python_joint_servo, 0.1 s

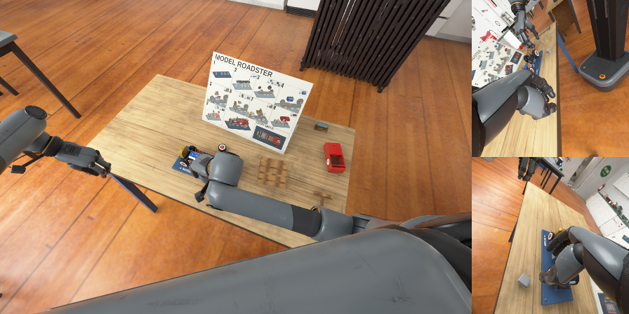R joints 10 24 -56 114 1 -66 36, 435 24 116, 0 1 -100, 86 51 0, 47, tips 17 15 124, 26 78 125, 6 79 125, -13 40 67. L joints 44 55 -50 54 111 -83 -106, 546 384 106, -2 0 -100, 20 98 0, 11, tips 17 -41 123, 25 -68 125, 6 -68 125, -14 -43 56. Torso joints 795. Base. Head -13 58. Camera 118 -14 735, 52 -12 -85, -22 -98 0
right.servo_j([0.168, 0.419, -0.979, 1.983, 0.017, -1.155, 0.623])
right.gripper.move(0.047)
right.move_thumb(0.017, 0.015, 0.124)
right.move_index(0.026, 0.078, 0.125)
right.move_middle(0.006, 0.079, 0.125)
right.move_ring(-0.013, 0.040, 0.067)
left.servo_j([0.765, 0.960, -0.868, 0.945, 1.946, -1.451, -1.844])
left.gripper.move(0.011)
left.move_thumb(0.017, -0.041, 0.123)
left.move_index(0.025, -0.068, 0.125)
left.move_middle(0.006, -0.068, 0.125)
left.move_ring(-0.014, -0.043, 0.056)
torso.move(0.795)
base.move(0.000, 0.000, 0.000)
head.move(-0.219, 1.007)

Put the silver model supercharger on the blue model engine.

right.servo_j([0.077, 0.438, -1.019, 1.980, -0.112, -1.122, 0.718])
right.move_thumb(0.017, 0.016, 0.124)
right.move_middle(0.006, 0.078, 0.125)
right.move_ring(-0.013, 0.040, 0.066)
left.servo_j([0.760, 0.960, -0.863, 0.938, 1.943, -1.430, -1.839])
left.move_index(0.026, -0.067, 0.125)
left.move_ring(-0.013, -0.042, 0.056)
head.move(-0.216, 1.006)
